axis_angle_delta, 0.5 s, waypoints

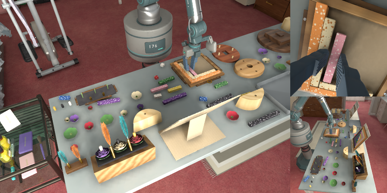R 476 108 29, 0 0 -100, -15 99 0, 23. Base. Camera 1384 -395 860, -67 15 -73, 27 96 -5

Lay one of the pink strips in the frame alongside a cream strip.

position: 0.1 -0.8 0.1; rotation: -0.77 -0.60 -0.22 0.2
